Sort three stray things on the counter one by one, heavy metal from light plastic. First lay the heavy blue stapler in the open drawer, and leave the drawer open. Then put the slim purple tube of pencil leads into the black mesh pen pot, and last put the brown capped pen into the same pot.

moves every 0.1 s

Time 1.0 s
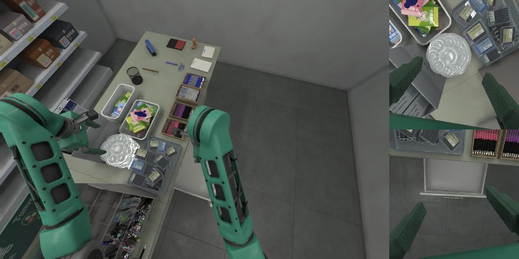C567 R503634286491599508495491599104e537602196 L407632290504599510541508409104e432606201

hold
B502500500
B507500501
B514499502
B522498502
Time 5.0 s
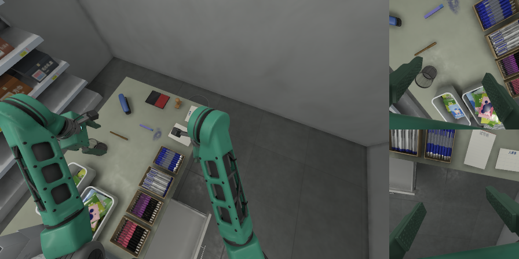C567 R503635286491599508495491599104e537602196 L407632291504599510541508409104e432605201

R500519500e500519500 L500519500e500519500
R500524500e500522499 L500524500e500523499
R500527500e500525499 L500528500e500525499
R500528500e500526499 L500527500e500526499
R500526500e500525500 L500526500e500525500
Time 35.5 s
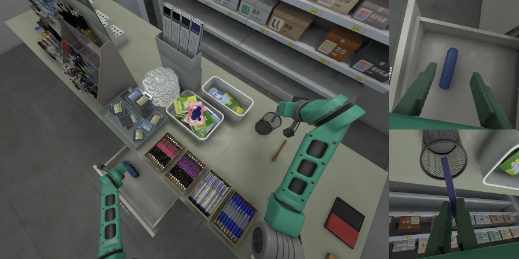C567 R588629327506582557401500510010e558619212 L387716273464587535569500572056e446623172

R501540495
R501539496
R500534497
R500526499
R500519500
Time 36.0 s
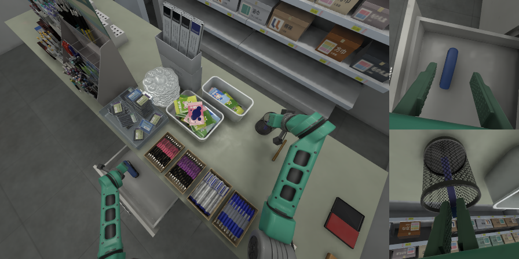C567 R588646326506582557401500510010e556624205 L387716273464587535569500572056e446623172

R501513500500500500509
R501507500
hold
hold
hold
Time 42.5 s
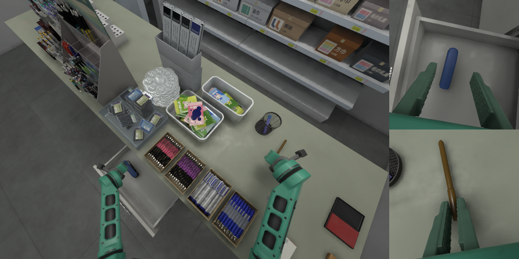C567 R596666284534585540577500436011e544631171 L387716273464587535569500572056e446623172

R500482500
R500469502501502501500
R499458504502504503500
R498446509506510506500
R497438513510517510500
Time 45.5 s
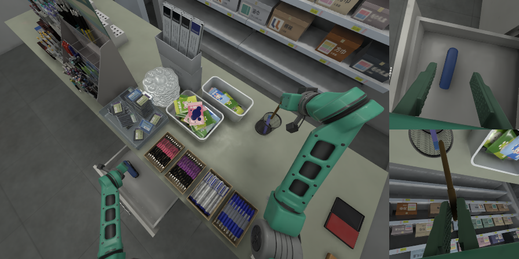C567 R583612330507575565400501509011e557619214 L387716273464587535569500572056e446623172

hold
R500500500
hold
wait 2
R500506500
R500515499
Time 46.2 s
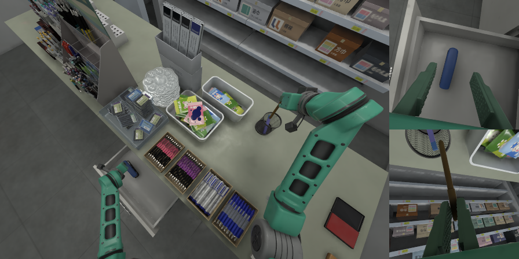C567 R583613330507575565401500510011e557619214 L387716273464587535569500572056e446623172

R500527498
R500534497
R500540496
R500539496501500500500
R500536497
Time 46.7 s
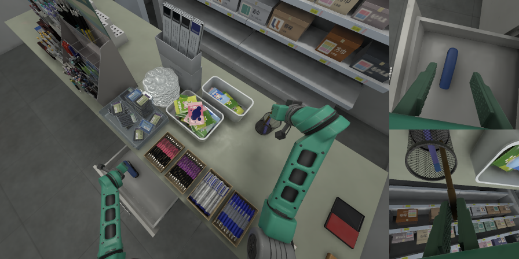C567 R583630328507575565401500510011e555624206 L387716273464587535569500572056e446623172

R499526499
R500519500
R500513500500500500509
R500508499
hold
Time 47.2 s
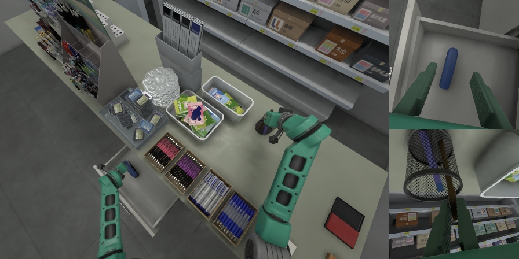C567 R583639328507575566401500510011e554627202 L387716273464587535569500572056e446623172

hold
hold
hold
hold
hold
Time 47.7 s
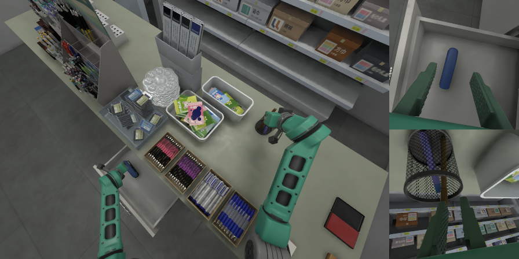C567 R583639328507575566401500510020e554627202 L387716273464587535569500572056e446623172

hold
R500493497
R499485493500500500540
R499474488
R498469482
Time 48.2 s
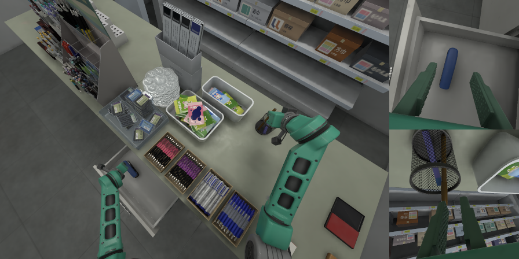C567 R583632325507575566401500510022e554627202 L387716273464587535569500572056e446623172

R497464471
R495467461
R495472460
R495477466
R497483475
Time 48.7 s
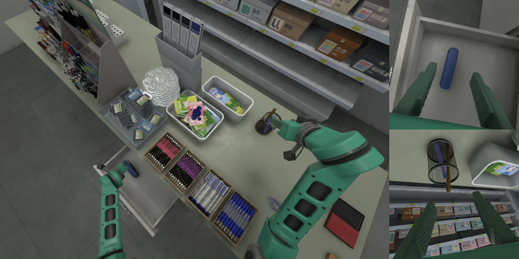C567 R581617307507575566401500510060e552627195 L387716273464587535569500572056e446623172

R498489484
R499496492
hold
hold
R500500500
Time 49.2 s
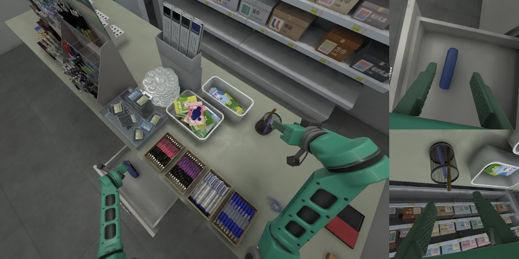C567 R581615304507575566401500510060e552627194 L387716273464587535569500572056e446623172

hold
hold
hold
hold
hold
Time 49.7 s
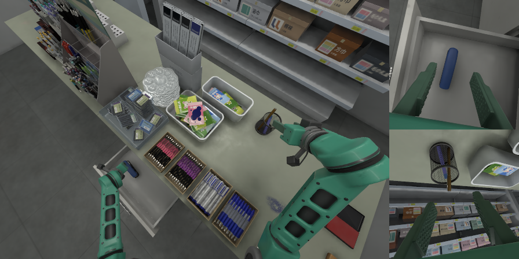C567 R581615304507575566401500510060e552627194 L387716273464587535569500572056e446623172

done
